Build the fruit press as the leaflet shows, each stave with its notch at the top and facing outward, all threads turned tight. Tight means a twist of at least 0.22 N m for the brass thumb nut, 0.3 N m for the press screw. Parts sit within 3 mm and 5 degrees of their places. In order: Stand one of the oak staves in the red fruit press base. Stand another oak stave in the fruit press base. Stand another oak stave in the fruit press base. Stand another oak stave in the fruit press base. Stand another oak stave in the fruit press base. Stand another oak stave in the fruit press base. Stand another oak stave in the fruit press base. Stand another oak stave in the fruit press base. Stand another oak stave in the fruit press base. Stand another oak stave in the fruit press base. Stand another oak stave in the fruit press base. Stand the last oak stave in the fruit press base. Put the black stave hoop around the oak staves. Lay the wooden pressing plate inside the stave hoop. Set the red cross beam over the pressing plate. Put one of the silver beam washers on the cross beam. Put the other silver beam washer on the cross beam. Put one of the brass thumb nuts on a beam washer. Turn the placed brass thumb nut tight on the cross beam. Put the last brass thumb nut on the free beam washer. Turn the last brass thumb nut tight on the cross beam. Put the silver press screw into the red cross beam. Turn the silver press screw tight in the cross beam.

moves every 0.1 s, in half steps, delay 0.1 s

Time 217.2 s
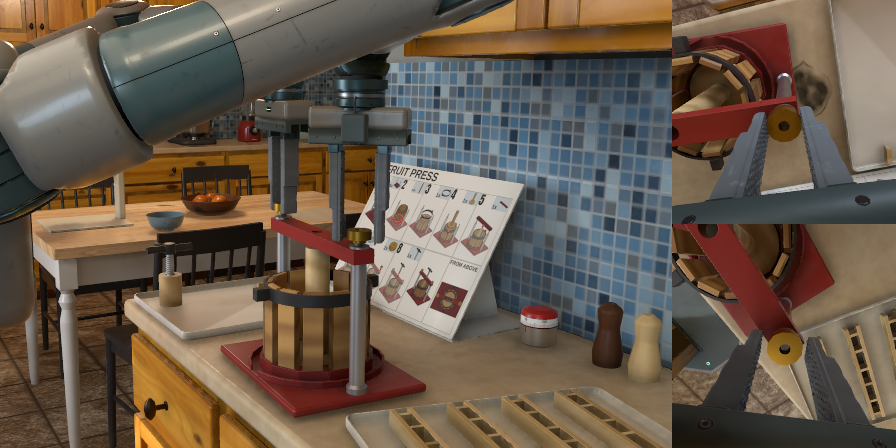C511 R505554507500600500600500498044e524477425 L477554563500600500474500597033e404483607

R498498498500342500500e514538500 L500504498502660500500
R499498496500342500500 L500504498502660500500
R500498498500340500500 L500502498500662500500e505530507
R500500498500340500500 L499504496500662500500
R500500498500340500500e509534507 L499504496500660500500
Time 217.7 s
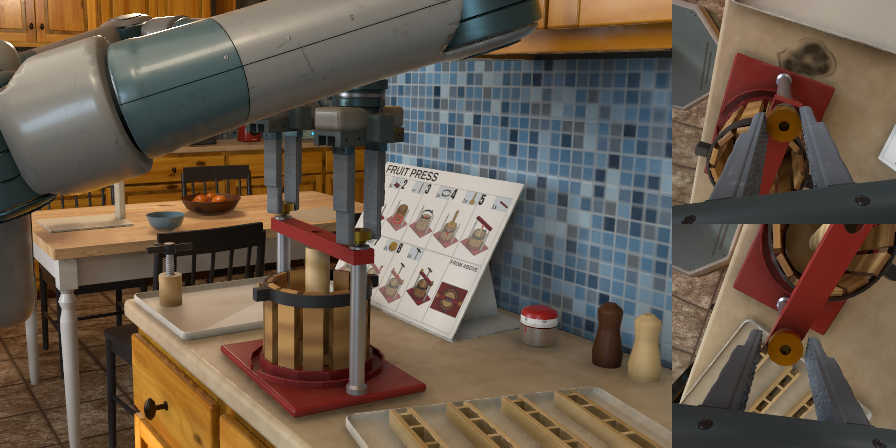C511 R506554507500600500540500592044e527484424 L477554563500600500580500560033e405488609

R498500498500342500500 L497504496500660498500
R497498496500342500500 L497504496500660498500e507524503
R500498498500342500500 L497504496500660500500
R499498496500342500500 L497504496500660500500
R500498498500342500500e506530509 L497504496500660500500
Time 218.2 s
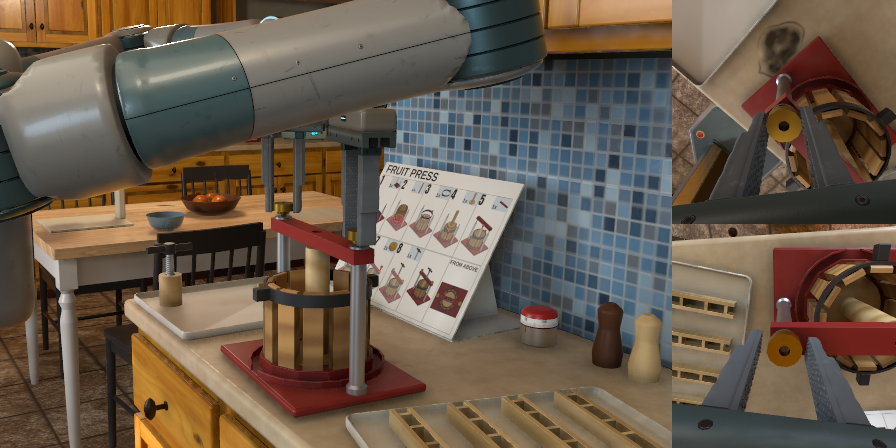C511 R506554507500600500448500585044e528490425 L477554563500600500595500469033e406492609

R498498498500344498500 L498504498500662498500
R498498498500374498500 L498504498500662498500e505526503
R498498498500412498460 L498504498500658500500
R498500498500486500460 L498502498500630500500
R498500498500558500490e498490500 L498502498500594500500
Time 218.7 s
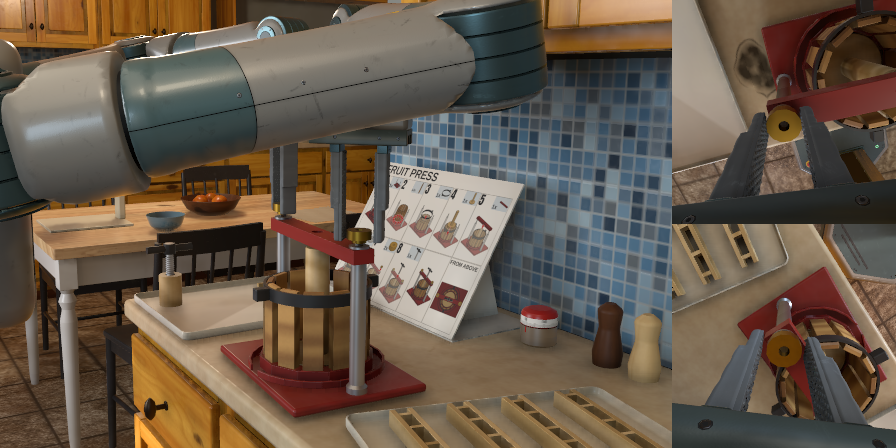C511 R506554507500600500401500516032e529494426 L477554563500600500519500402033e407497610

R498500498500582500490 L498502498500556500500
R498500498500564500490 L498502498500530500500
hold
hold
hold
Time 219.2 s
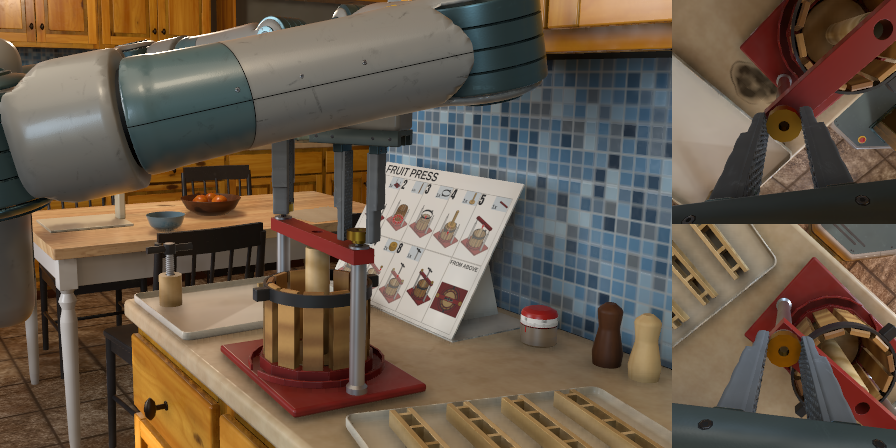C511 R505554507500600500413500550031e529492425 L477554563500600500487500401033e407498610

hold
hold
hold
R500500498500548500500 L498504498500452500514e497468494
R500500498500596500500 L498504498500406500511
R500500498500634500500 L498502498500366500500e493456493
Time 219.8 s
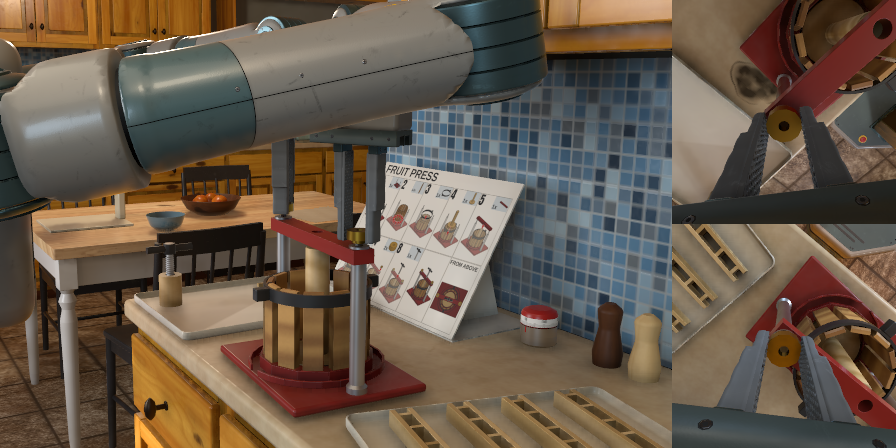C511 R505554507500600500420500559031e528491425 L477554563500600500497500400047e407495610

R500500498500650500500e494474499 L498496498500350500500
R500500498500656500500 L500496498500344500500
R499500496500658500500 L500496498500342500500
R499500496500656500500e492470499 L500496498500344500500
R499500496500652500500 L499496496500348500500
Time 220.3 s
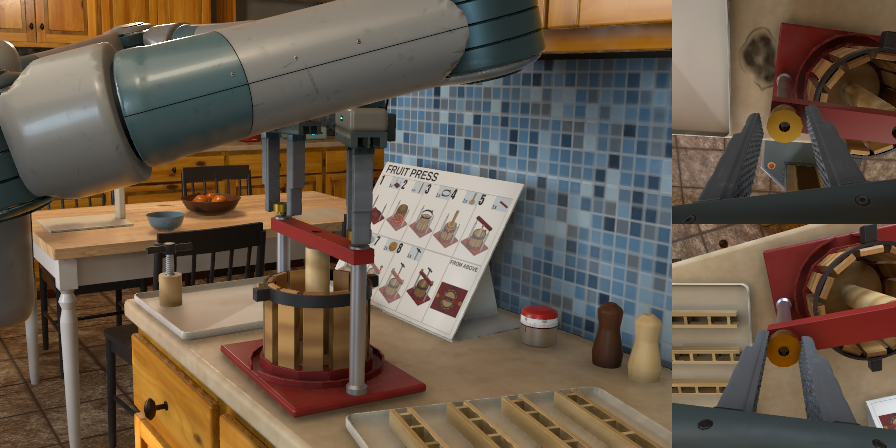C511 R505554507500600500517500599031e527485425 L477554563500600500588500453044e405489609

R499500496500652500500 L499496496500350500500
R499500496500654500500e490470500 L499496496500348500500
R499500494500656500500 L499498496500344500500
R499500494500658500500 L498498498500342500500
R499500494500658500500e486464500 L497498496500342500500e501476492
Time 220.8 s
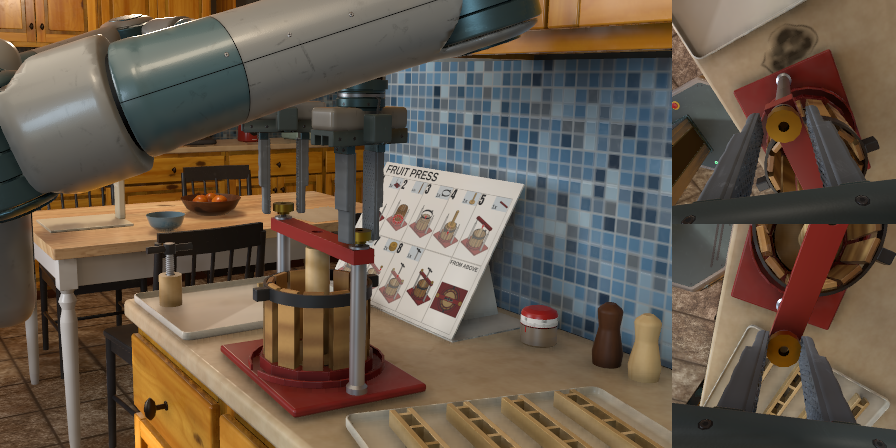C511 R506554507500600500593500536031e525479425 L477554563500600500586500552044e405486608

R499500494500660500500 L499498496500342500500
R499500494500660500500 L497498496500342500500
R499500494500660500500e483460505 L499496496500340500500e502472489
R497500494500658500500 L498498498500340500500
R497500494500658500500 L500496498500340500500e502468487
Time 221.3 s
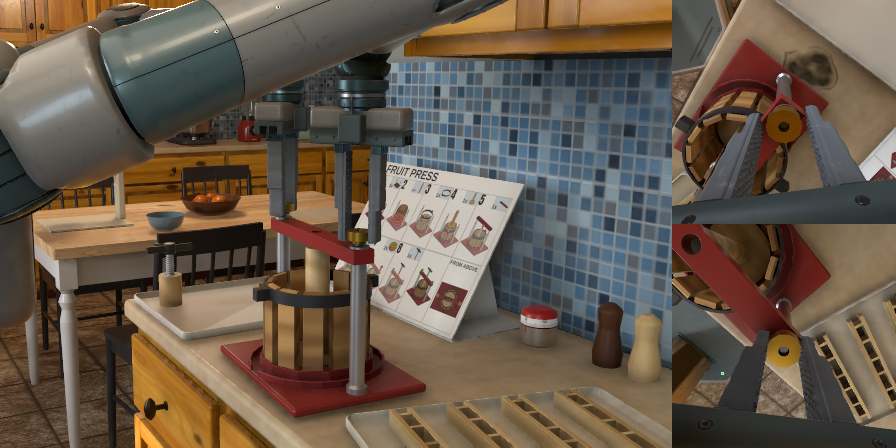C511 R506554507500600500583500444031e522471425 L477554563500600500507500600044e404480607

R497500494500660500500 L499498496500342500500
R497500494500660500500e475454510 L499496496500342500500e501466484
R497500494500660500500 L497498496500342500500
R495500495500660500500 L498498498500340500500e501466484
R495500495500658500500 L498498498500340500500
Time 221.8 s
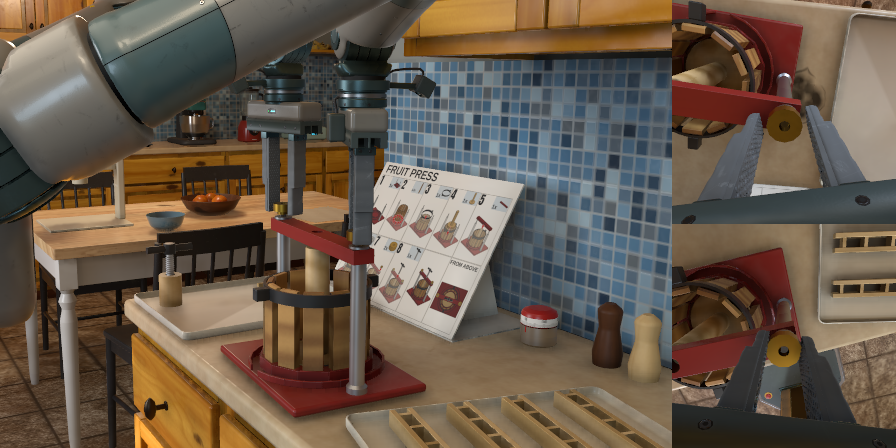C511 R506554507500600500479500402031e517462426 L477554563500600500410500545044e404473604

R495500497500634500500 L500498498500340498500e501464482
R497500496500596500514 L498498498500338498500
R497500496500524500513 L497498496500362498500
R497500496500446500500 L498498498500400500460e504476485
R498498498500384500500 L500498498500476500460
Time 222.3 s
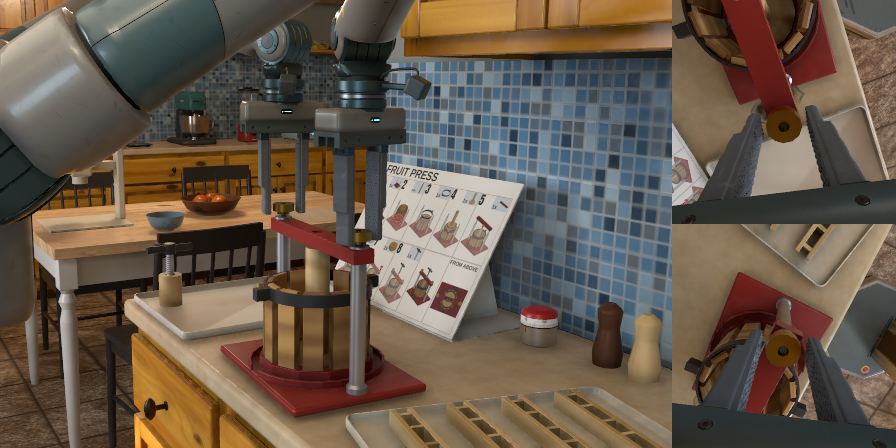C511 R506554507500600500431500427044e514457427 L476554562500600500411500455044e403467601

R500498498500352500500e531550493 L500498498500554500460
R500498498500340500500 L497498496500614500490
R498498498500338500500 L498498498500646500490e503540520
R498498498500340500500 L498498498500656500490
R498498498502340500500 L498498498500658500500
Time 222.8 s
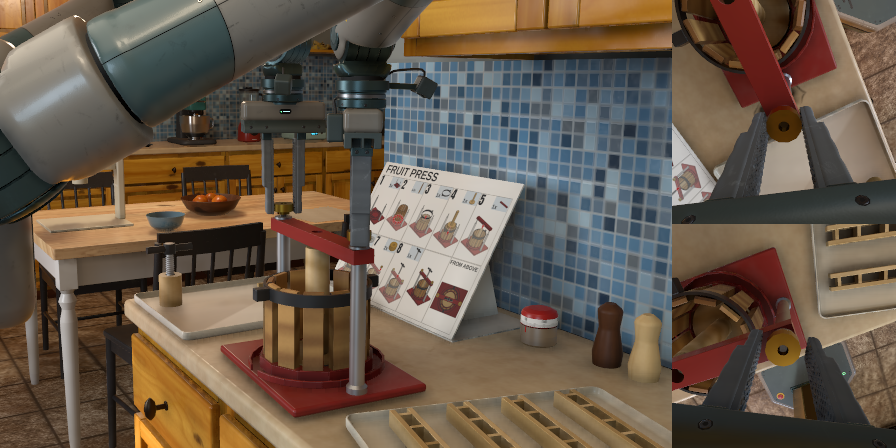C511 R506554507500600500522500402044e519467425 L477554563500600500400500499033e403471603

R498498498502342500500e524548496 L498498498500658500500e509538515
R498500498500342500500 L498498498500658500500
R497500496500342500500 L498498498500658500500
R497500496500342500500e518544501 L498498498500660500500e510536509
R500498498500340500500 L498498498502660500500
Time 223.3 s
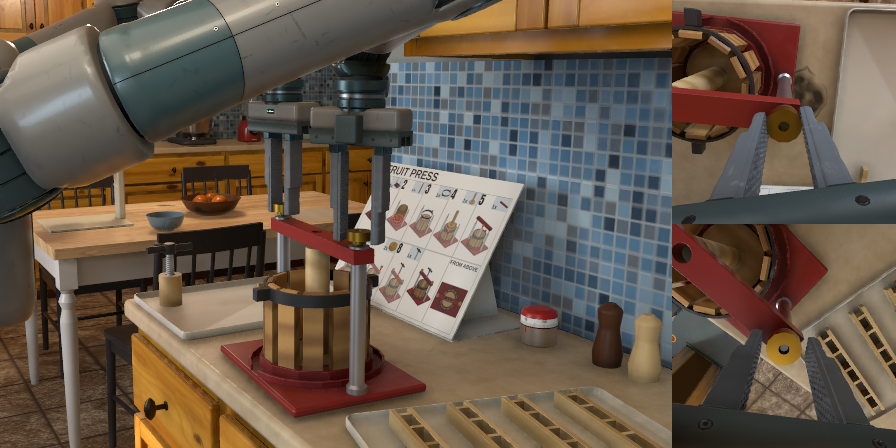C511 R506554507500600500599500483044e524476424 L477554563500600500461500592033e404478606

R498498498500340500500 L498498498502660500500
R498498498500340500500e513540504 L498498498502658500500e510532509
R498500498500342500500 L498498498502658500500
R498498498500342500500 L498498498502658500500e511528504
R498498498500342500500 L498498498502660500500
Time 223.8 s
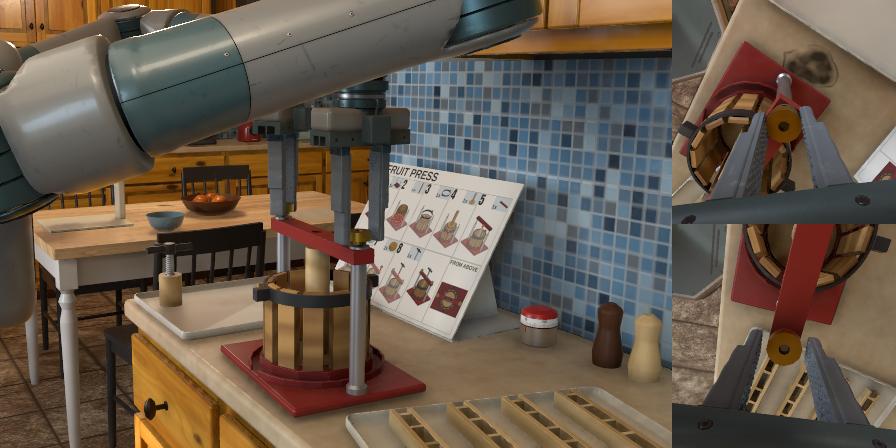C511 R506554507500600500570500571044e526483424 L477554563500600500553500585033e404485608

R498498498500342500500e509534505 L498498498502660500500e509526505
R498498498500342500500 L498498498500660500500
R497500496500340500500 L498498498500660500500e509522503
R498498498500340500500 L500498498500658498500
R500500498500340500500e507530505 L500498498500658498500
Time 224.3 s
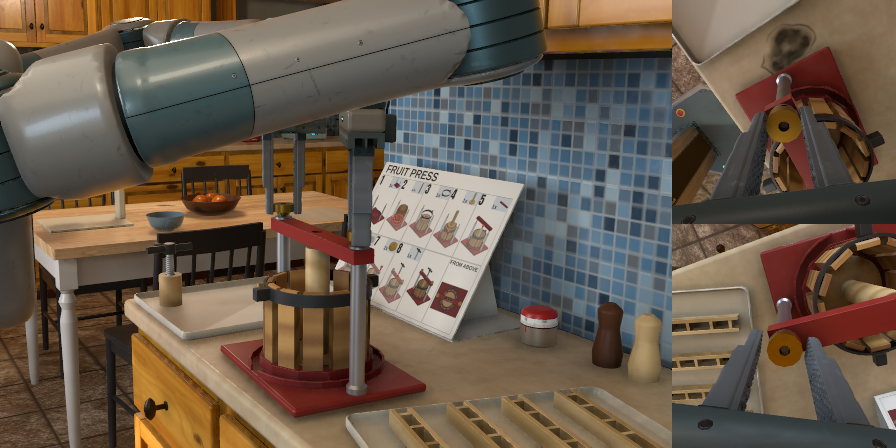C511 R506554507500600500461500592044e528489425 L477554563500600500599500483033e405489609

R500498498500342500500 L500498498500658498500
R500498498500342500500 L500498498500660498500e507526503
R497500496500368498500 L500498498500660498500
R498498498500404498460 L500498498500660500500
R498500498500472498460 L498498498500636500500e505522503
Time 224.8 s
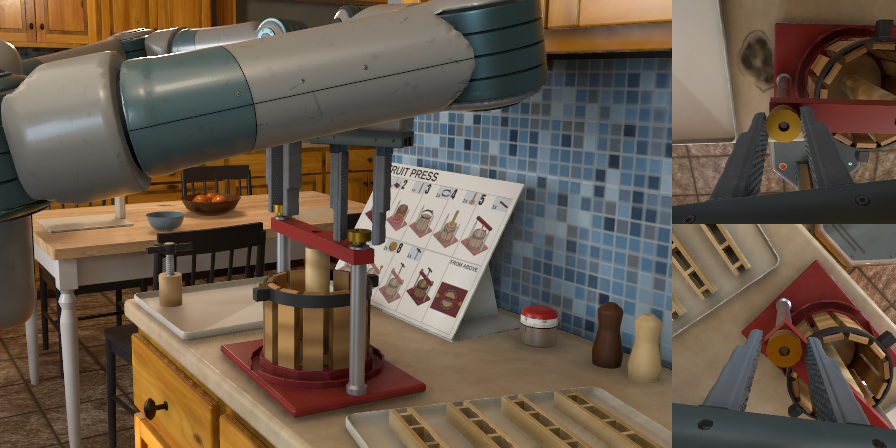C511 R506554507500600500402500521042e529494425 L477555563500600500533500405033e406494610

R498498498500546500460 L500498498500600500500
R498498498500606500490e497482496 L500498498500536498515
R498498498500640500490 L500498498500462498511
R500498498500652500490 L498498498500400500500e498486498
R500498498500656500500 L498498498500364500500
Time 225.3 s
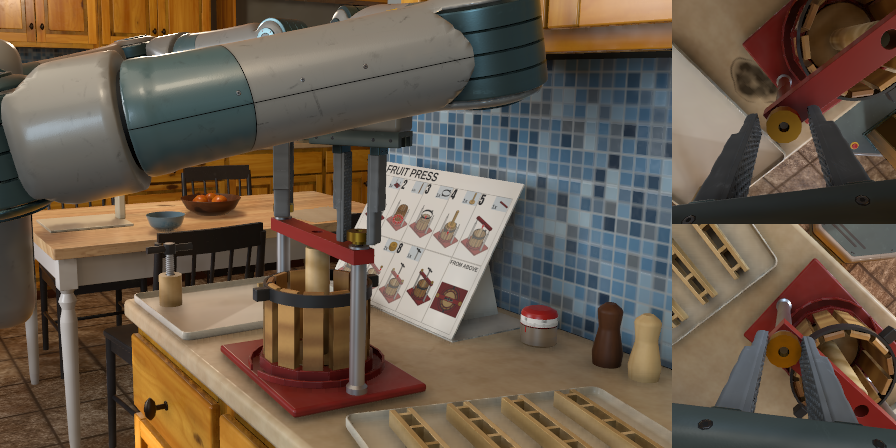C511 R505555507500600500430500571033e529491425 L477555563500600500515500401044e406495610

R500498498500658500500e494474499 L497498496500348500500
R500498498500660500500 L499498496500344500500
R502498498500660500500e491466497 L499498496500342500500e499478494
R501498496500660500500 L498498498500342500500
R501498496500660500500 L500496498500340500500e497474494
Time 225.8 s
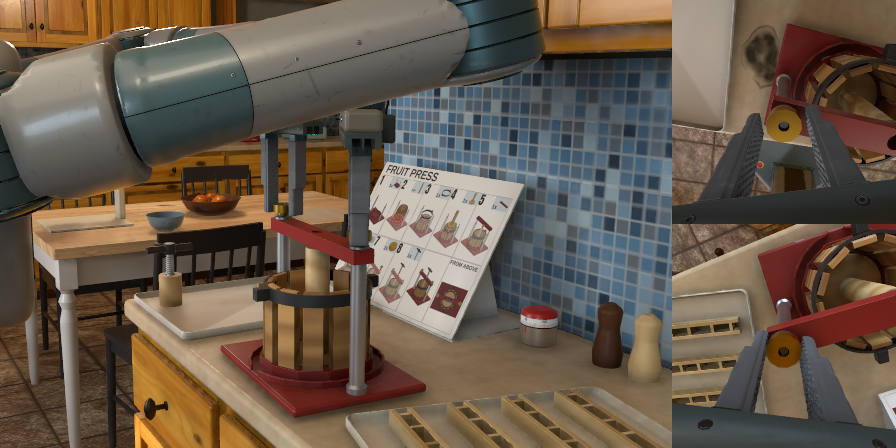C511 R505555507500600500518500598033e527485425 L477555563500600500588500453044e406491609

R501498496500660500500 L500498498500340500500
R501498494500658500500e488466502 L499498496500340500500
R501498494500658500500 L499498496500342500500
R499498494500658500500 L497498496500342500500e499472492
R499498494498660500500 L497498496500342500500
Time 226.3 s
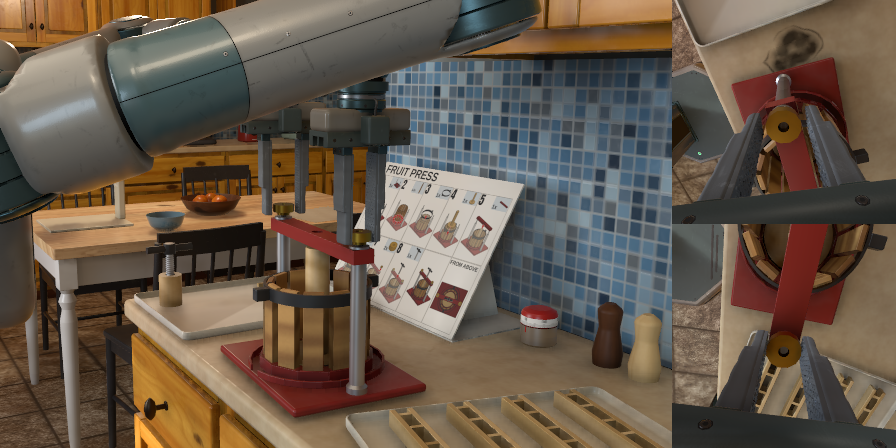C511 R505555508500600501595500532033e525479424 L477555563500600500584500555044e405486608

R499498492498660500500e485462505 L499496496500340500500
R499498492498660500500e483460507 L499496496500340500500
R497498492498660500500e481458507 L499496496500340500500
R497498492498658500500e479458508 L497498496500342500500
R497498492498658500500e477458510 L497498496500342500500
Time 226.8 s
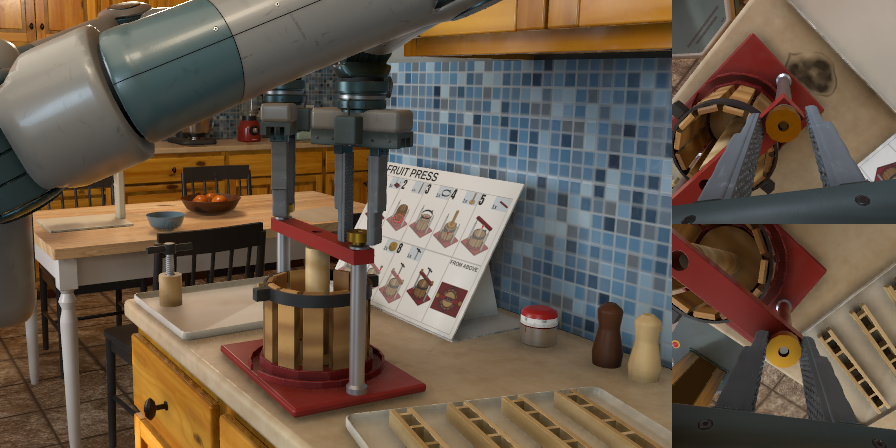C511 R506555507500600501565500424033e521470425 L477554563500600500481500598044e404480606

R497498494500658500500e477456510 L497498496500342500500e500468488
R495498495500660500500 L497496496500342500500
R495498495500660500500 L500496498500340500500
R495498495500660500500e470452515 L498498498500340498500e501466484
R495498497500642500500 L498498498500340500500
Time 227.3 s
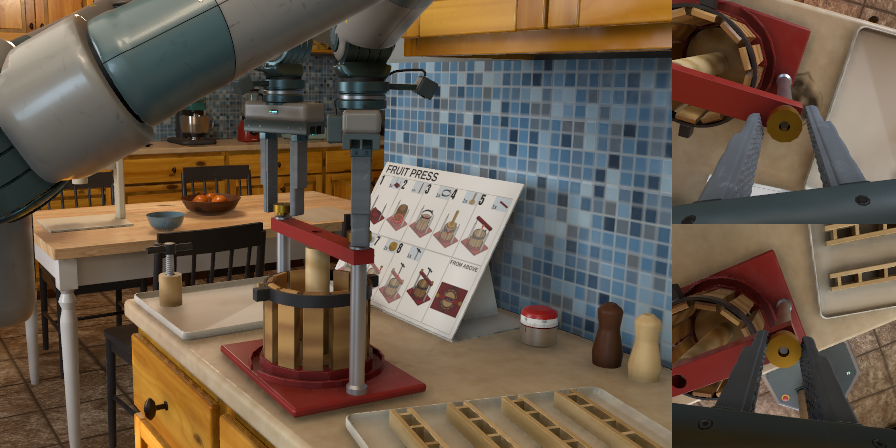C511 R506555507500600500465500406033e516461426 L477555563500600500405500530044e404473604

R495498497500608500500 L498496498500338498500
R495498497500548500514 L498498498500354500500e503464479
R495498497500468500511 L498498498500388500500
R498498498500424500500 L500498498500428500500
R500500498500428500500 L500498498500462500500
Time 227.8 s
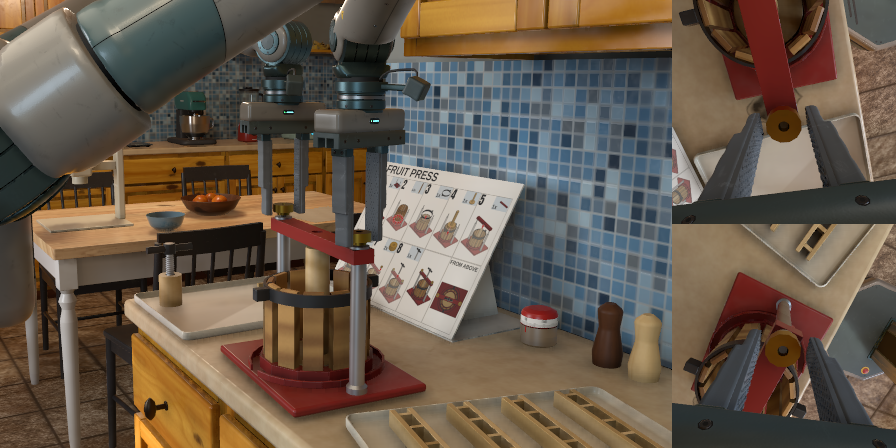C511 R505555507500600500438500422044e515459427 L476555563500600500414500449044e403466601

R500500498 L500498498
hold
hold
hold
hold
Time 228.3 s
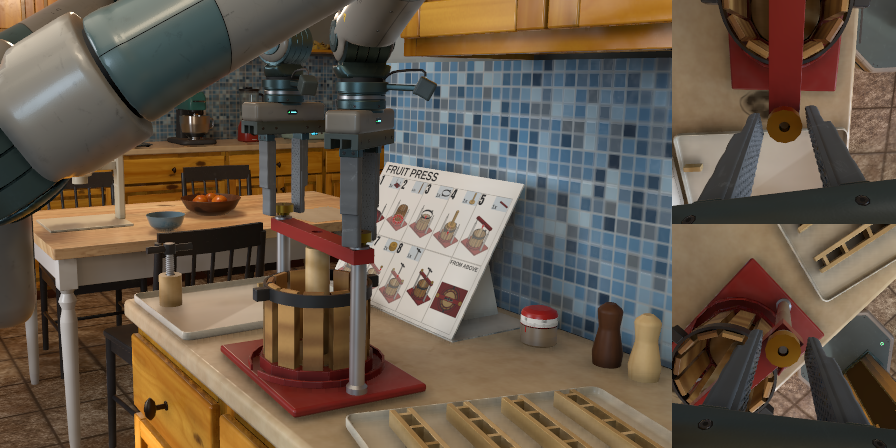C511 R506555507500600500459500409044e516461426 L477554563500600500421500439044e403466600

hold
hold
hold
R498498498500450500500e510516500 L498498498500550500460
R498498498500400500500 L498498498500600500460
R498498498500362500500 L498498498500638500460
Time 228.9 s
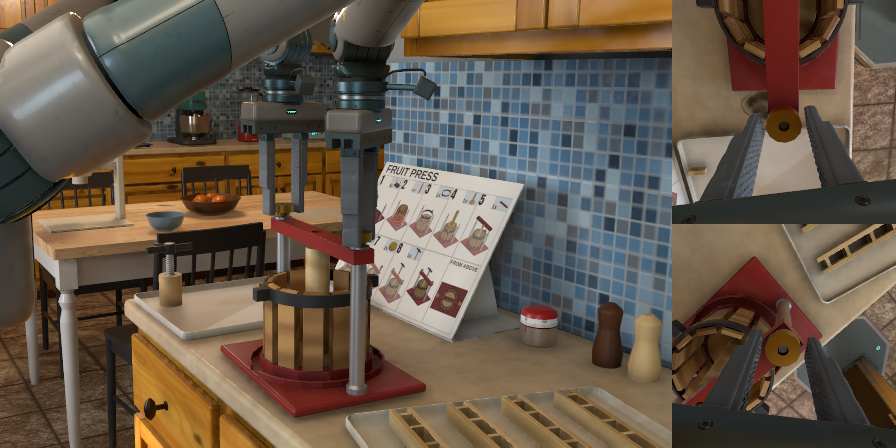C511 R505555507500600500487500401044e517462426 L477554563500600500406500465031e403467601

R500500498500348500500 L500498498500652500490e503542520
R500500498500344500500e526550496 L499498496500656500490
R499498496500342500500 L499498496500658500490
R497498496500340500500 L500498498500660500500
R498498498500340500500e520546499 L498498498500660500500e506538513
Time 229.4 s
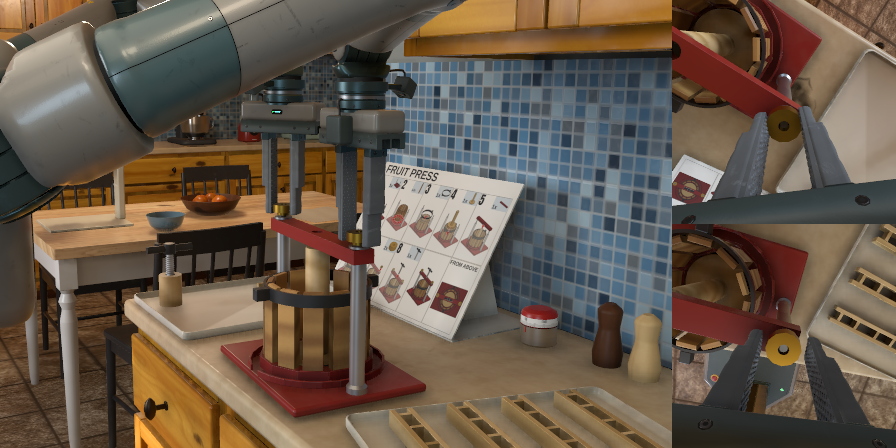C511 R506555507500600500580500440044e522472425 L477554563500600500423500564031e404475605

R499498496500340500500 L498498498500660500500
R500498498500342500500 L498498498500658500500
R498500498500342500500e516542501 L498498498500658500500e508532509
R498500498500342500500 L498498498500658500500
R498500498500340500500 L498498498500660500500
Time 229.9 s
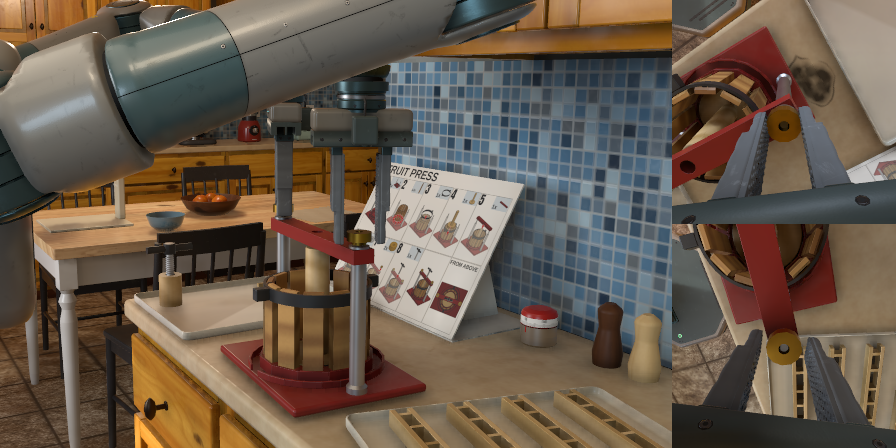C511 R506555507500600500595500532044e525479424 L477555563500600500509500600031e404482607

R498498498500340500500e511536504 L498498498500660500500e507530507
R498498498500342500500 L498500498500660500500
R498498498500342500500 L498500498500658500500
R498498498500342500500e509534507 L498498498500658500500e507528505
R498498498500340500500 L498498498500658500500
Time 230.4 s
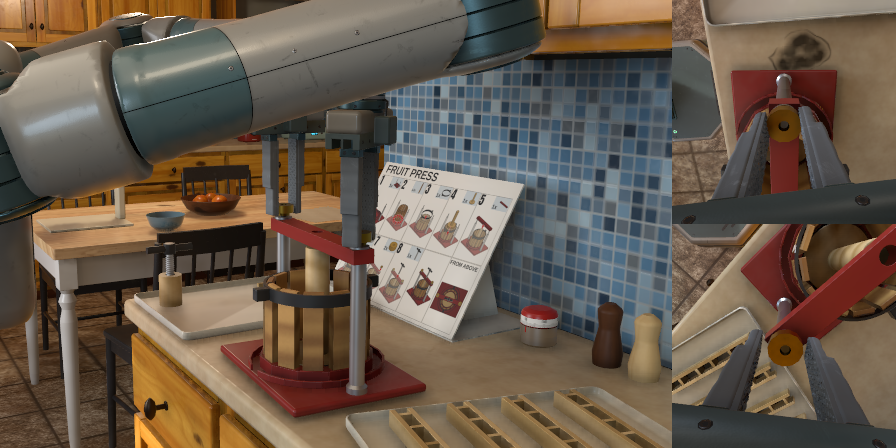C511 R506555507500600500518500598044e527486425 L477555563500600500592500540031e405487608

R500498498500340500500 L498498498500660500500e505524505
R500498498500342500500 L498498498500660500500
R498500498500342500500e507532507 L498498498500660500500
R498500498500342498500 L500498498500660500500
R497500496500346498500 L500498498500658500500e507524503
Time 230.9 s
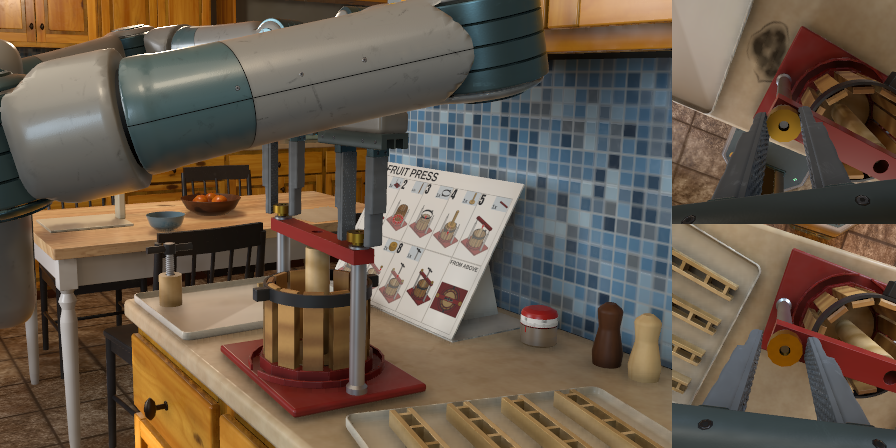C511 R506555507500600500422500563044e529492425 L477555563500600500579500439031e406492609

R498498498500378498500 L500498498500658500500
R498498498500420500460 L500498498500654500500e508520501
R498498498500494500460 L500498498500626500500
R498498498500566500490e498486498 L500498498500588500514
R498498498500618500490 L500498498500514500513e502494498
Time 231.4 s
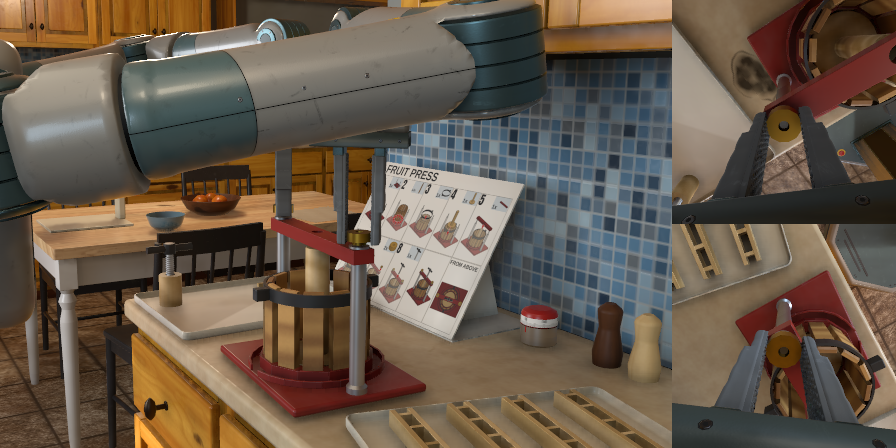C511 R506555507500600500406500534033e529494426 L477555563500600500495500400045e407496610

R498498498500644500490 L498500498500442500500e497478496
R500498498500654500500 L498498498500386500500
R500498498500658500500 L497498496500356500500
R500498498500660500500e494474499 L497498496500346500500e495476497
R500498498500660500500 L498500498500342500500
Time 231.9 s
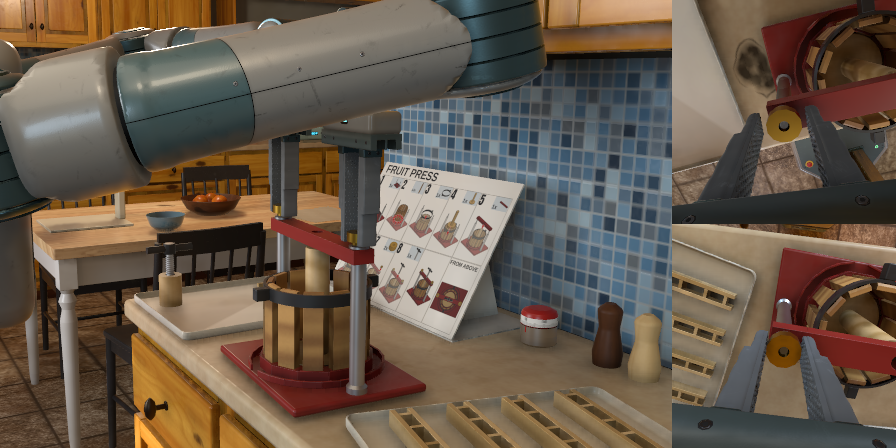C511 R505555507500600500471500596033e528489425 L476555563500600500558500418044e406492609

R501498496500660500500 L500498498500342500500
R501498496500660500500e492470499 L500498498500342500500e499476494
R501498496500658500500 L499498496500342500500
R501498496500658500500 L499496496500340500500e499470492
R501498494500658500500 L497498496500340500500
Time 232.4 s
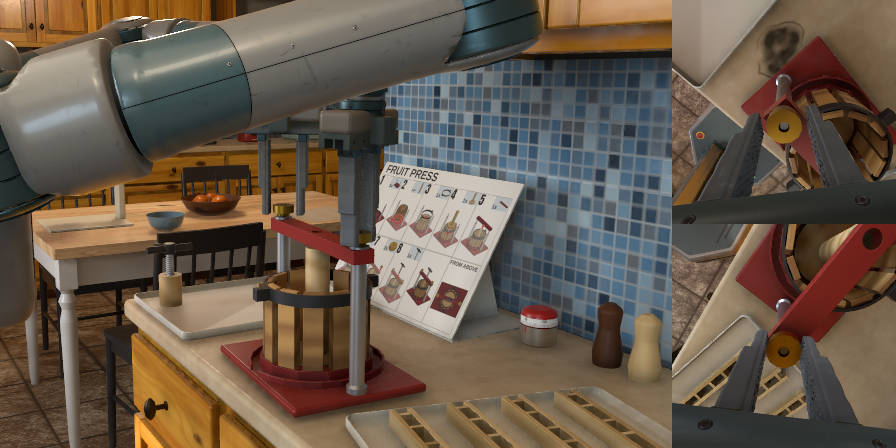C511 R505555507500600500577500564033e526483425 L477555563500600500598500522044e405486608

R499498494500660500500e488466500 L500496498500340500500
R499498494500660500500 L497498496500342500500e500472490
R499498494500660500500 L499498496500342500500
R499498494498660500500 L499496496500342500500
R499498492498658500500e483460507 L499498496500340500500e502470487
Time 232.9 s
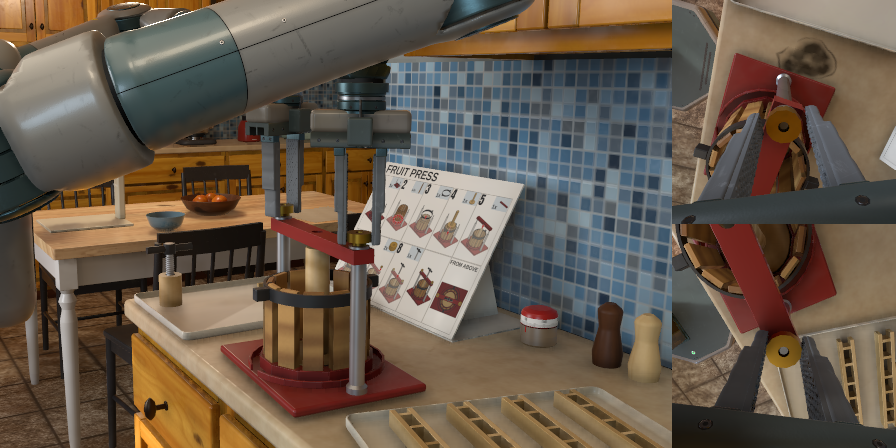C511 R506555508500600501593500462033e524476424 L477555563500600500528500596044e404481607

R497498492498658500500e481458507 L500496498500340500500
R497498492498658500500e479456508 L497498496500340500500
R497498494500660500500e477456510 L497498496500342500500
R497498494500660500500 L497498496500342500500
R495498495500660500500 L498496498500342500500e501468484
